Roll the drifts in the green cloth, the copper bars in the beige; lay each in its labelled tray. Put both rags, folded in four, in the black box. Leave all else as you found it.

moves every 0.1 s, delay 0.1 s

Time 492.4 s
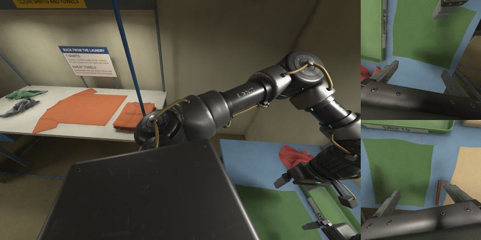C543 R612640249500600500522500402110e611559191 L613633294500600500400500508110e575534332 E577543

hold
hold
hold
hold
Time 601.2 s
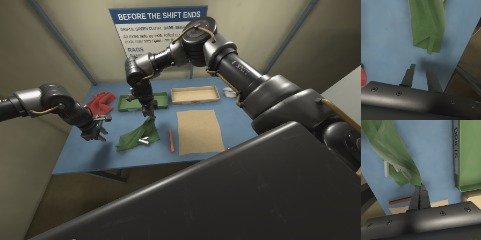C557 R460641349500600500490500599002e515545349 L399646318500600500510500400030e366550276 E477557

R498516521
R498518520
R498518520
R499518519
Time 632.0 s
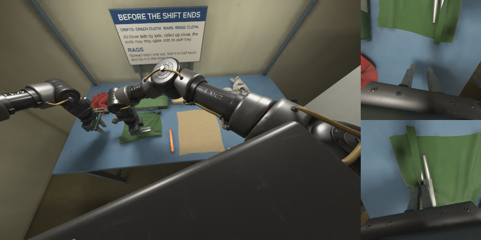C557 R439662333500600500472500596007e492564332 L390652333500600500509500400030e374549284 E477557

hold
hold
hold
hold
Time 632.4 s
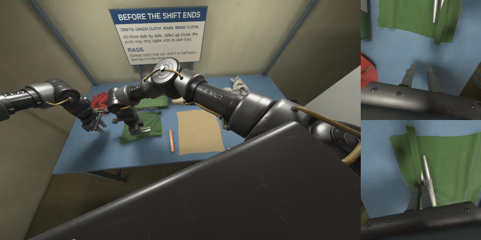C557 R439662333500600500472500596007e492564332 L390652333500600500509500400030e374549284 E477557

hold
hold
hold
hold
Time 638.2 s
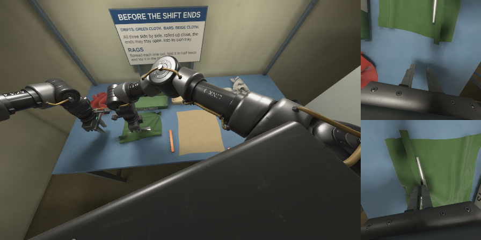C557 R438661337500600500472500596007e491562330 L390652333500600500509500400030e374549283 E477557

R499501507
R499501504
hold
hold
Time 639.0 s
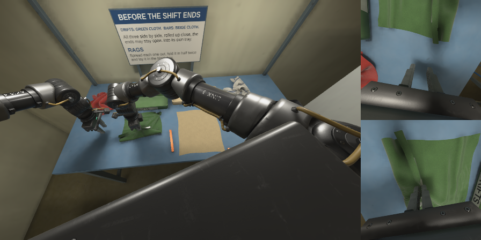C557 R437661340500600500472500596007e490563330 L390652333500600500509500400030e374549283 E477557

R499501505
R499500505
R500495505
R500490506
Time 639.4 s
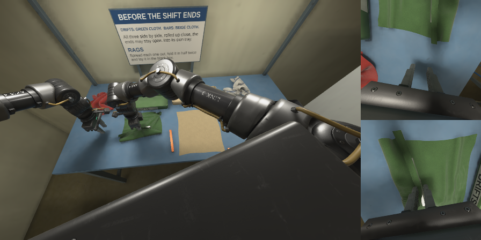C557 R437661342500600500472500596022e490562329 L390652333500600500509500400030e374549283 E477557

R500486506500501500500
R500487505
R500492503500501500500
hold
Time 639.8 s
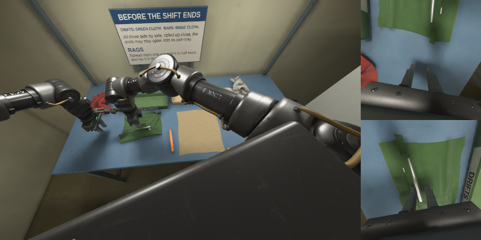C557 R436656344500600500473500596022e490559330 L390652333500600500509500400030e374549283 E477557

hold
hold
R512500513500502500504 L506501515502500500500
R523500527500505500508 L512503530504500500500
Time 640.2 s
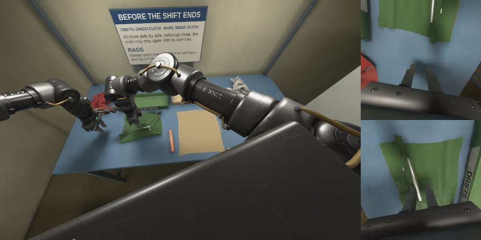C557 R437655344500600500474500596022e492559332 L390652333500600500510500400030e375550285 E477557

R530501535500506500500 L516504538504500500500
R528502533500506500500 L517503537504500501500
R520503525500505500500 L520506529504500501500
R511504516500503500500 L523508521504500501500
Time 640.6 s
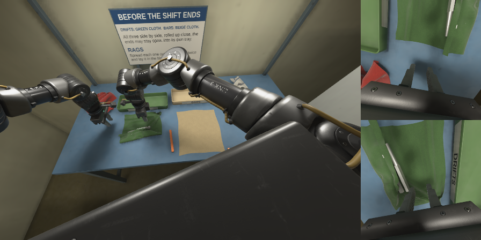C557 R448656358500600500482500598030e500559338 L397653348499600506509506401030e385554292 E477557

R506505511500502500500 L524510517504500500500
R506506512500502500500 L525510517504500500500
R507507513500502500500 L526510518503500500500
R507507512500502500500 L525509518503500501500
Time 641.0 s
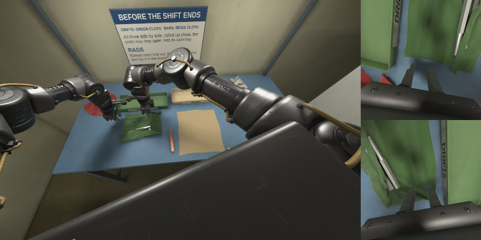C557 R451658364500600500485500599030e501561340 L408657356499599511509511401030e395558298 E477557

R504504507 L516506511
hold
hold
L499501499
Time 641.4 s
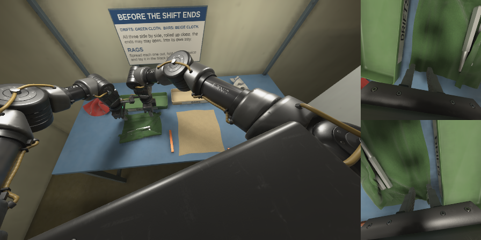C557 R452659366500600500487500599030e501562339 L413659360498599513509513401030e398560299 E477557

hold
R501501501500501500500 L501501501
R501505502 L501505504496500499500
R500508503500502500500 L500509507492500499497
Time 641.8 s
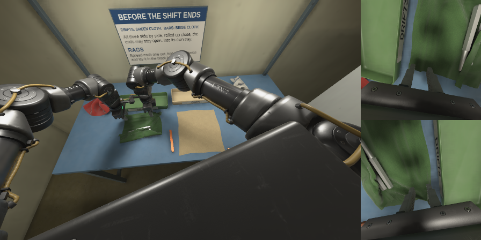C557 R453659366500600500488500599030e501563339 L413659360499599513509513401030e401561300 E477557

R500510504500502500500 L499512508491500499500
R500510504500502500500 L499511508492499500500e558526511
R500509502 L502507507495500500500
R500506500 L502502505
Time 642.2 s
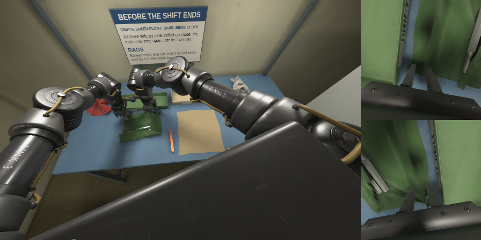C557 R452663367500600500490500600030e499567336 L413664363500600500510500400027e422571304 E477557

R500505499 L499503500
R499505499 L499506499
R499506500 L499506500
R500506501 L500506501
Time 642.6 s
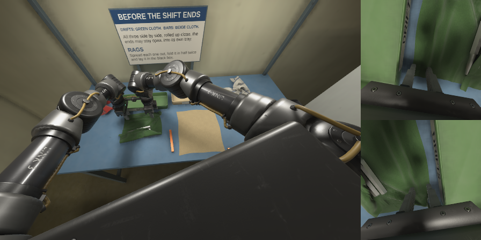C557 R453665368500600500490500600030e498569335 L413665364500600500509500400027e425573304 E477557

R501504501500501500497
R501502499500501500492 L501502499500500500495
R500502499500500500500
R500502499500500500496 L499502499500500500490
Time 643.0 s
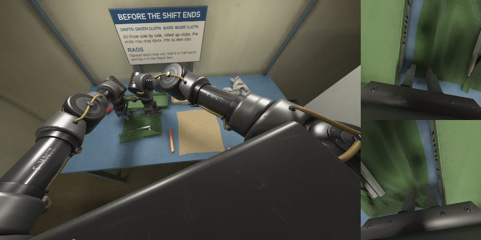C557 R452666368500600500491500600021e497569335 L413666364500600500509500400023e425574304 E477557

L499502499
R501502499500500500495 L500502498499500500496
R500502498
R500502498500500500496 L500502498500500500496
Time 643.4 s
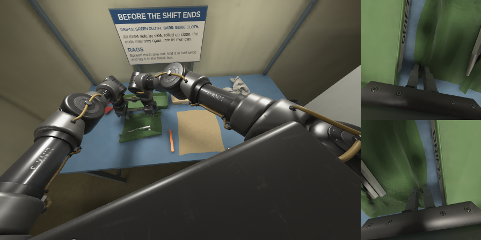C557 R452666368500600501491499600013e498569336 L413666364500600500509500400013e425574304 E477557

hold
R500502499500500500497 L500502498500500500497
L500502498
R501502499 L500502498499500500495
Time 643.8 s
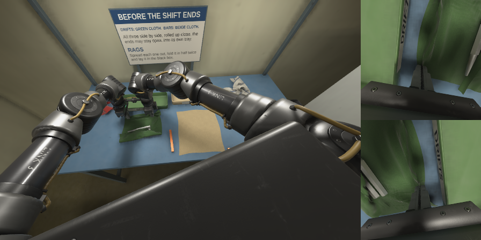C557 R452666367500600501491499600002e499569336 L413666363500600500509500400003e423572304 E477557

hold
R501502499 L500502499
L500502499500500500500
hold
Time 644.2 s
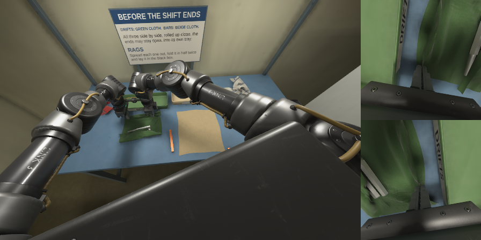C557 R452666367500600501491499600002e499568337 L413666363500600500510500400002e423572304 E477557

hold
hold
hold
R501492496 L499492495
R501483491e510479513 L500481490
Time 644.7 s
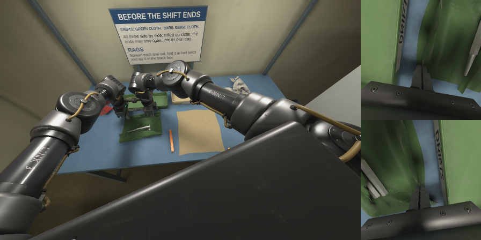C557 R453666366500600501491499600002e500567338 L413666362500600500510500400002e420570304 E477557

R501478488 L501474486
R502479484 L503473481
R502479484 L503474479e463471490
R503481484 L503476479
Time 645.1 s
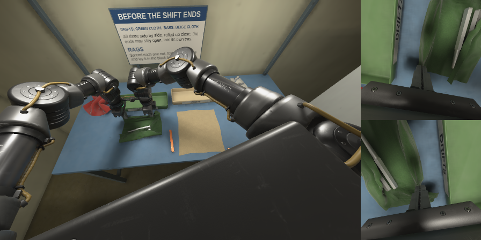C557 R453657361500600501491499600002e506558343 L414656356500600500510500400002e403557301 E477557

R503486483 L503483479
R503492481 L503489479
R502494481 L503492479
R502495480 L502492479
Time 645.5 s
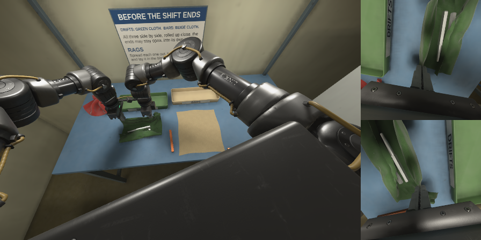C557 R454652353500600501491499600002e509555345 L415649347500600500510500400002e392552296 E477557

R503495480 L503493478
R503495480 L503494478
R503499480499500500500 L503498478
R503503480 L503503478
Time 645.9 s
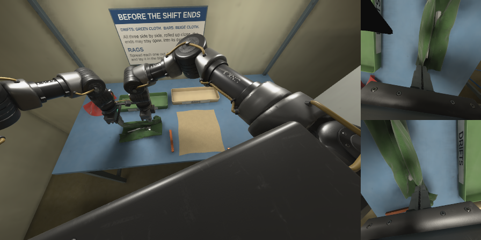C557 R455649345500600501491499600002e510554346 L416646338500600500510500400002e385550292 E477557

R503505481 L503507479
R503505481 L503507479e491501494
R503505481 L503507479
R503505481 L503506479
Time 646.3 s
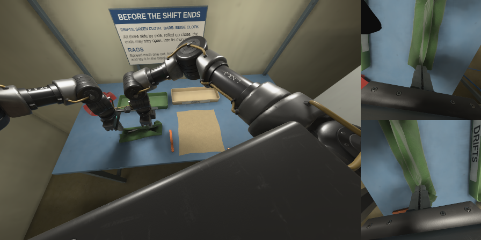C557 R457651337500600500491500600002e510556346 L418648329500600500510500400002e381551289 E477557

R502507482 L503509481
R502509485 L502512485
R502510487e495505497 L502513487
R502510488 L503513487
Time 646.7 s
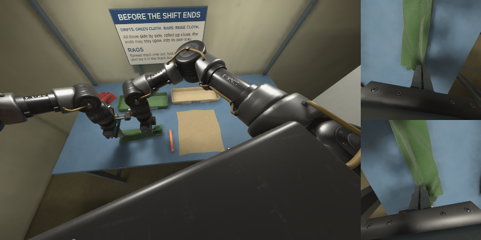C557 R458654330500600500491500600002e509559345 L418652322500600500510500400002e378554287 E477557

R502510487 L503513487
R502510487 L502512487
R502511488 L501513488
R502512490 L501515490
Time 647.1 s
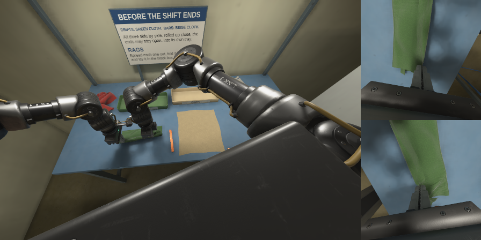C557 R458659324500600500491500600002e508562344 L419658316500600500510500400002e377558285 E477557

R502513492 L502515492
R501512493 L502513492
R501508495 L501508495
hold
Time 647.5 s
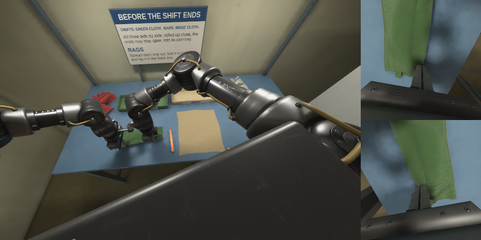C557 R459663321500600500491500600002e507566343 L420663312500600500510500400002e377562284 E477557

hold
hold
R500503499 L500504499
R500506497500500500507 L500508498500500500510
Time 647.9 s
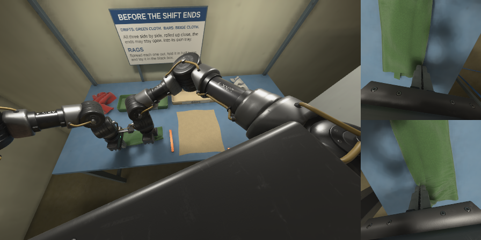C557 R459664321500600500491500600002e507566343 L420664312500600500510500400002e377563284 E477557

R501506496 L501507496500500500507
R501503496500500500513 L501502496500500500514
R500501496 L501500496
R500500495 L501500495
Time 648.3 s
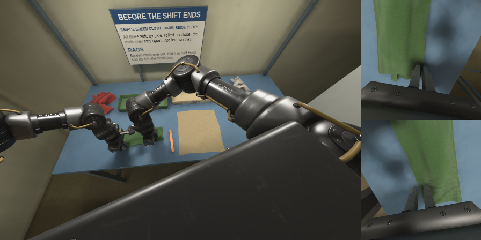C557 R459666319500600500491500600016e507567342 L420666311500600499510499400007e376564284 E477557

R501500491 L501501492
R501501487 L501501489
R501501485 L501500487
R502501485 L501500486
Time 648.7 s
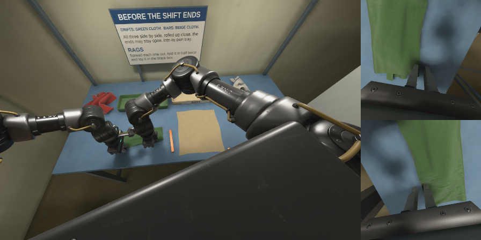C557 R459666315500600500491500600016e506568341 L421666307500600500510500400016e375565282 E477557

R502501485 L501501486e496499497
R502500486 L501500488
R501493492e496493499 L499493494
R501485499 L498485499
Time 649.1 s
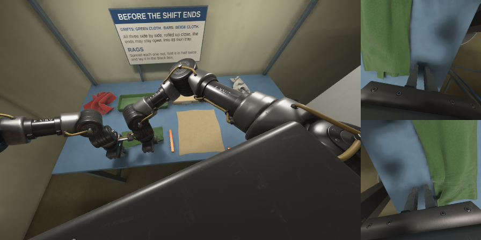C557 R460665309500600500491500600016e504568340 L421665302500600500510500400016e373563281 E477557

R501482503 L497482502
R501483503 L497483502
R501489502 L498489502
hold
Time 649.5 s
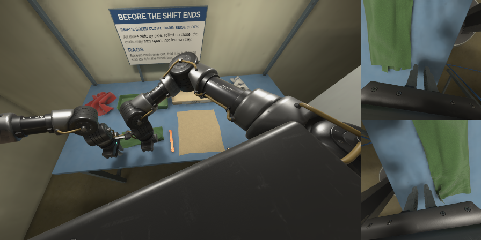C557 R460658310500600500491500600016e505563342 L420658303500600500510500400016e372558281 E477557

hold
hold
R499500512500499500513 L498500512500499500514
R499499523500498500527 L496499524500498500527
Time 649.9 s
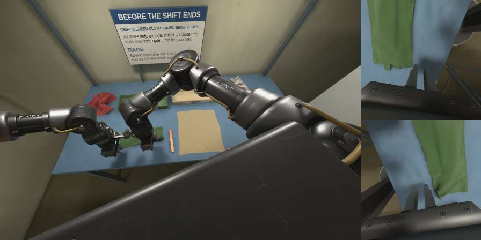C557 R460658312500600500490500600016e506563343 L419658305500600500510499401020e372558281 E477557

R499499529 L496499529
R499500530500498500534 L496499529500499500523
R499499529 L495499529501498500500
R498498528500498500518 L494498528501498500514
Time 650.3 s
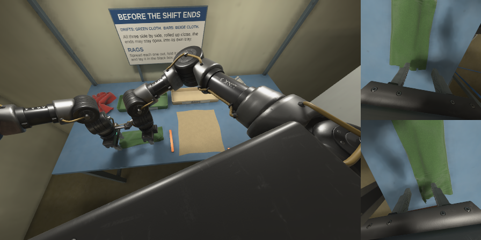C557 R460657324500600500488500599057e509561345 L417657316500600499513499401057e376558284 E477557

R498498528 L495499528500498500500e512495510
R498499527501499500500 L496499526
R500500517501499500500 L497500517
R500501506 L499500505
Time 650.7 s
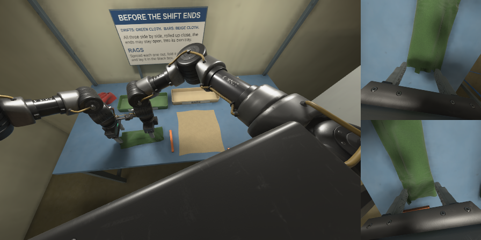C557 R459657334500600500486500599070e511560346 L415657327500600499514499401070e380557288 E477557

hold
L500500499501499500500
hold
hold
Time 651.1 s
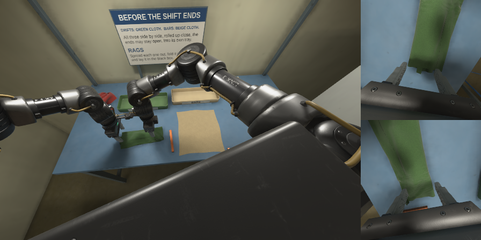C557 R459657335500600501486499599070e511560346 L415657327500600500515500401070e380557288 E477557

hold
hold
R502507500499500500500 L498507501499500500500
R503514501498500500496 L497514502498500500497
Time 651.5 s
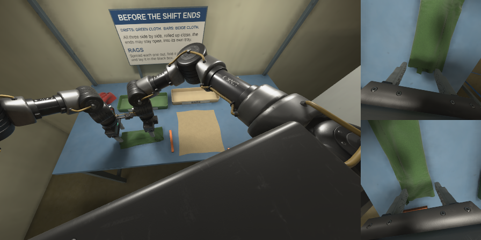C557 R459658335500600500486500599070e511561346 L415658327500600499515499401070e380558289 E477557

R503517502497500500500 L498518503497500500500
R503516503 L498516504
R503513502499500500500e501506500 L499513502499500500500
R501509500e498502499 L500508500
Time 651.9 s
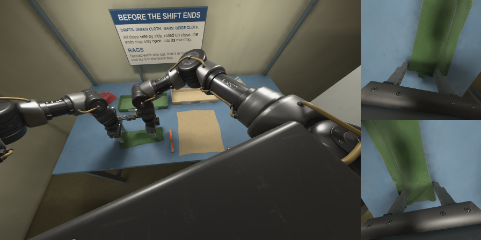C557 R460664335500600497486503599066e512564346 L414664328501600496515496401067e383562289 E477557

R500506499e498502499 L500506499
R500505499 L500506500
R500504500
R500502501500500500490 L500502501500500500493
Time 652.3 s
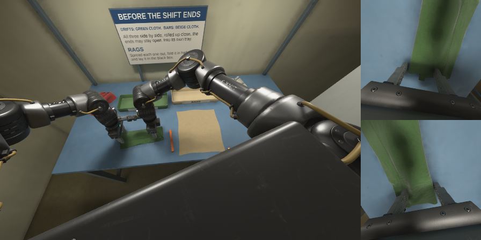C557 R460666336500600497486503599066e512565346 L414666328500600496515496401067e384563290 E477557

R500501500500500500493 L500501500
R499501500500500500490 L500501500500500500486
hold
R499501500500500500490 L500501500500500500490
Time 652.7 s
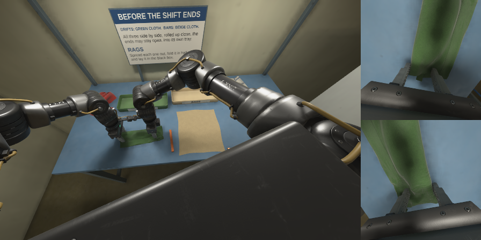C557 R460666336500600497486503599056e511565346 L414666328501600496515496401053e384563290 E477557

R499501500500500500490 L501501500500500500490
R499501500500500500490 L501501500500500500493
R500501500500500500490
R500501500501500500490 L500501500501500500492
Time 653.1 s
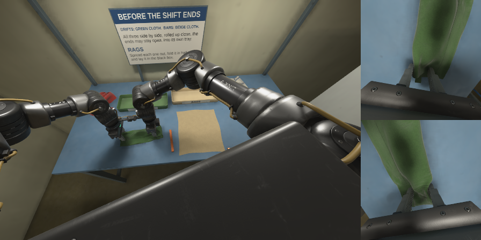C557 R460666335500600497485503599037e511565345 L414666328501600496515496401036e384563290 E477557

hold
R499501500501500500490 L500501500501500500493
R499501500500500500490
R499501501500500500493 L500502501500500500492
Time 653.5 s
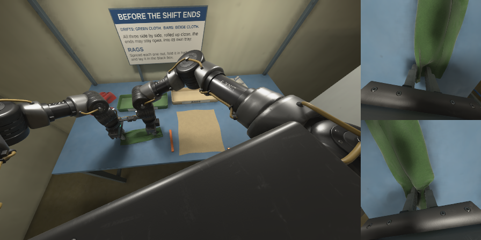C557 R460666335500600498485502599019e511565345 L414666328500600498515497401021e383563290 E477557

hold
R499501500500500500495 L500502500500500500494
hold
R500502500501500500500
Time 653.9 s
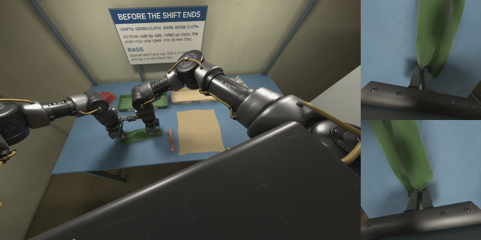C557 R459666335500600498485503599008e510565345 L415666328500600497515497401007e383563290 E477557

hold
R500501500 L500502500
hold
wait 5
R500498500 L499498501501501500500
